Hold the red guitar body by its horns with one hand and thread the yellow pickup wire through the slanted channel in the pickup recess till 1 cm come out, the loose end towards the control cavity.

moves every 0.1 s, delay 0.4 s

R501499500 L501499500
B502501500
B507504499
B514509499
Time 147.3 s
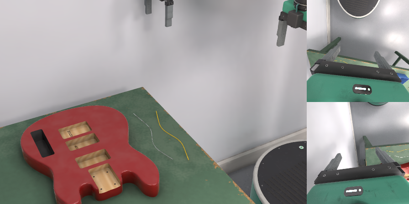C535 R502654584500600499553499415110e577632630 L593643503501600501553500415110e652596431

B521513498
B527517498
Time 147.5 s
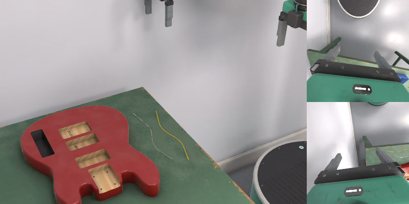C535 R502654584500600499553499415110e577632630 L593643503501600501553500415110e652596431

B534521497
B540524497
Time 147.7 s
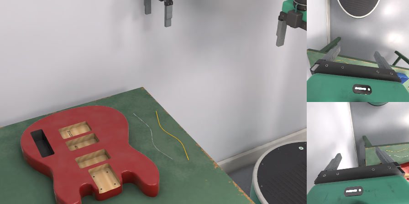C535 R501654583500600499553499415110e576632629 L592643502501600500552500415110e651596430

B545527496
B548530496
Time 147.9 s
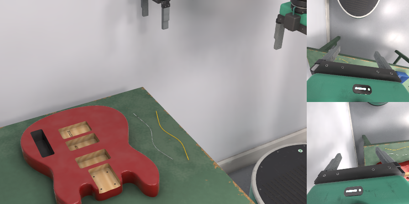C535 R498654577500600499553499415110e574632625 L589643496501600501552500415110e649596426

B552532495
B556534495
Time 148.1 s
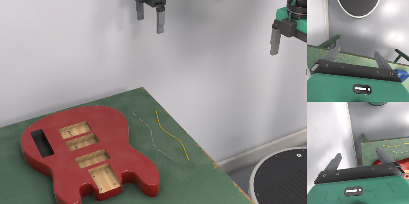C535 R494654570500600499552499415110e570632617 L585643488501600501552500414110e644595418

B558535495
B559536496
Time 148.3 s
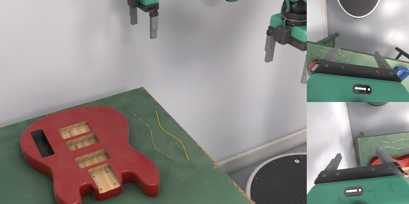C535 R489654560500600499552499415110e565632608 L579643478501600501551500414110e638596408

B559536496
B559536495
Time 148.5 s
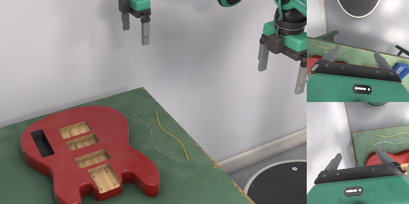C535 R483654550500600499551499414110e560632597 L572643467501600501551500414110e631596397

B557535495
B555534495
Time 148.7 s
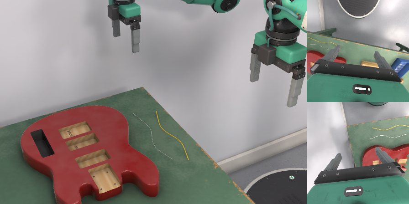C535 R476654538500600499551499414110e554632585 L565643454501600501550500413110e624596384

B552532496
B548529496
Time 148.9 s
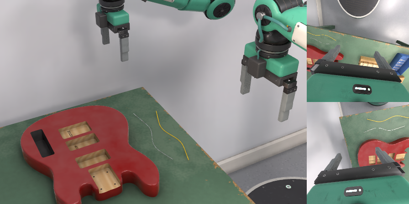C535 R469654525500600499550499413110e547632572 L557643441501600501549500413110e616596371

B544526496
B539524496
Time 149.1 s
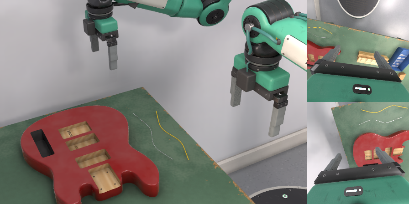C535 R462654514500600499549499413110e541632560 L550643429501600501549500413110e608596358

B533520497
B526516498
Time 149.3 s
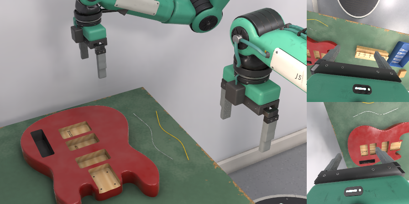C535 R456654503500600499549499413110e535632549 L543643418501600501548500412110e600596347

B520512499
B513508499
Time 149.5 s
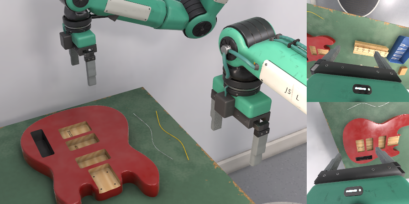C535 R451654495500600499548499412110e529632540 L537643409501600501548500412110e594596337

B506504499
hold
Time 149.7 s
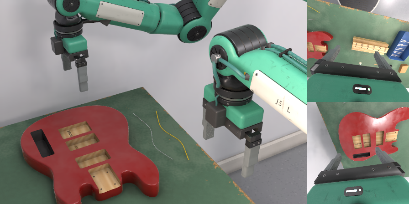C535 R447654489500600499548499412110e525632533 L533644403501600501547500412110e589596330

hold
hold
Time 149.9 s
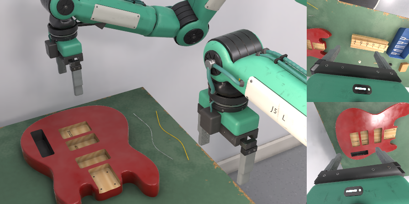C535 R445654485500600499548499412110e523632528 L531643399501600501547500412110e586596325

hold
hold
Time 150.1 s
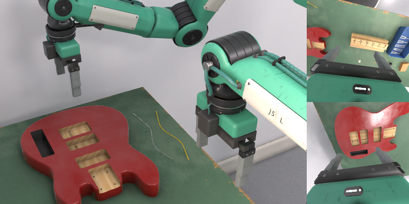C535 R445654485500600499548499412110e522632527 L530643398501600501547500412110e585596324

hold
hold
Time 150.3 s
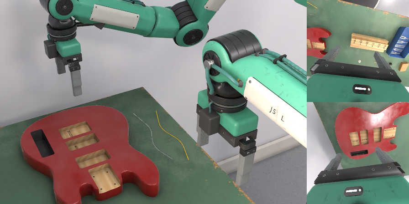C535 R445654485500600499548499412110e522632527 L531643399501600501547500412110e585596323

hold
hold
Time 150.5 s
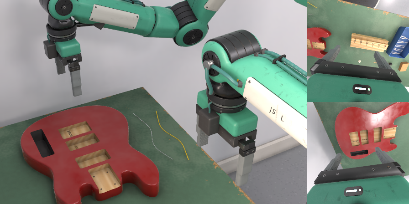C535 R445654485500600499548499412110e522632527 L530643399501600501547500412110e585596324

R506501500500503500500
R513504500500507500492
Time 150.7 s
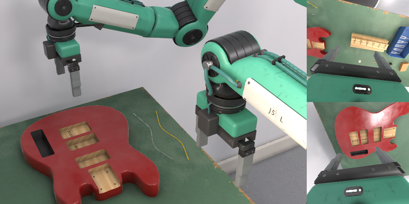C535 R445654485500600499548499412110e522632527 L530643399501600501547500412110e585596324

R521507499500512500500
R527509499500516500494
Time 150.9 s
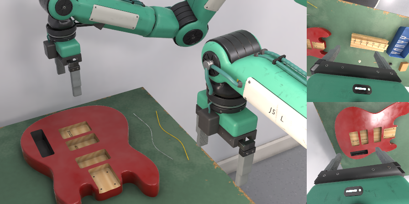C535 R445654485500600499548499412110e522632527 L530643399501600501547500412110e585596324

R530510499500517500500
R531511499500517500494
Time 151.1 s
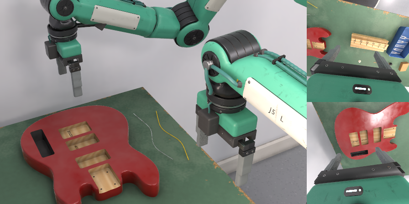C535 R446655485500600499545499411110e523633527 L530643399501600501547500412110e585596324

R530511500501518500500
R530511499501518500494
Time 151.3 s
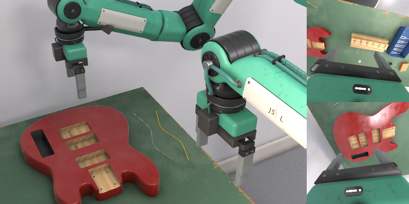C535 R451657485500600499536499407097e527635526 L530643399501600501547500412110e585596324

R531511499500518500500
R531511499500518500494
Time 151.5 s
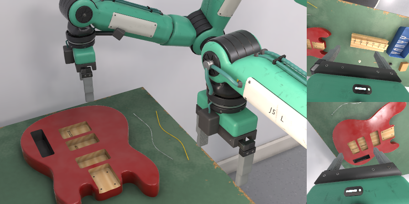C535 R457659485500600499523499403091e533638525 L530643399501600501547500412110e585596324

R530511499500518500500
R529511499500518500495
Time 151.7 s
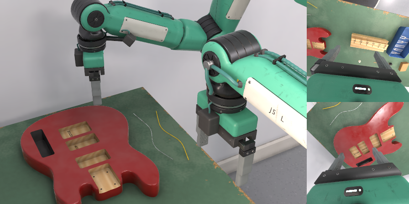C535 R464662485500600500510500400085e540640523 L530643399501600501547500412110e585596324

R529511500500518500500
R528511500501518500494
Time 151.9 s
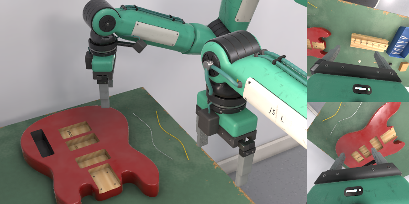C535 R470664484500600499496499400079e548643522 L530643399501600501547500412110e585596324

R527511500501518500500
R525511500500518500494
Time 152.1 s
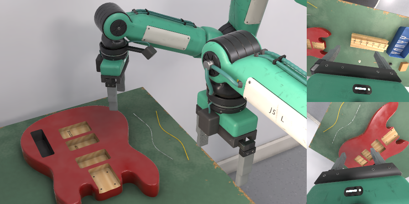C535 R476667484500600499482499402074e555644519 L530643399501600501547500412110e585596324

R524511500500518500500
R524511500500518500495
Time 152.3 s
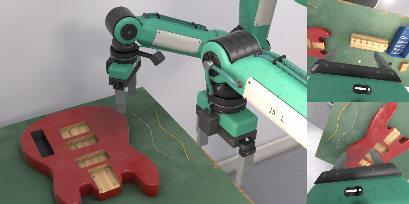C535 R482670484500600499469499405068e563645517 L530643399501600501547500412110e585596324

R527513499500518500500
R531517499500518500494
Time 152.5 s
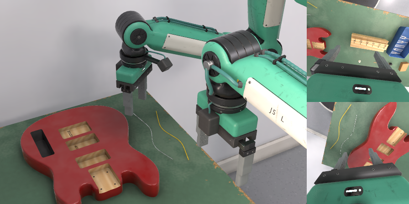C535 R488672484500600500456500410062e570646514 L530643399501600501547500412110e585596324

R533520500500518500500e539492492
R533522500501518500494e535491503
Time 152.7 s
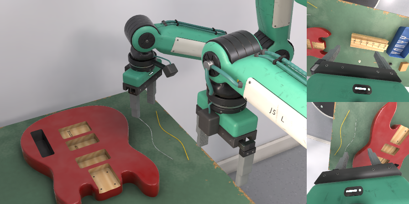C535 R493675484500600500444500417057e577645511 L530643399501600501547500412110e585596324

R530523500501518500500e530491507
R526522500500518500495e524492510
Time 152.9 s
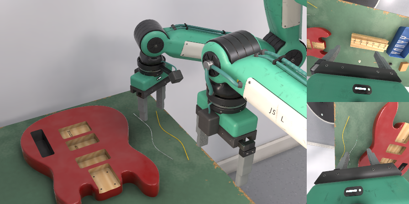C535 R499678484500600500433500426051e585644508 L530643399501600501547500412110e585596324

R523521500499517500500e519493512
R520519501500516500500e516494512
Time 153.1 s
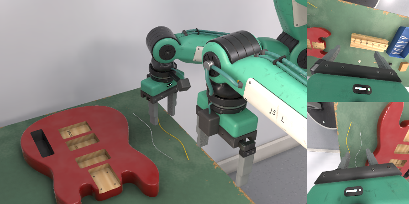C535 R506683483500600500424500435045e594643506 L531643398501600501547500412110e585596324

R516515500500512500500e512495509
R511510500500508500500e507497506
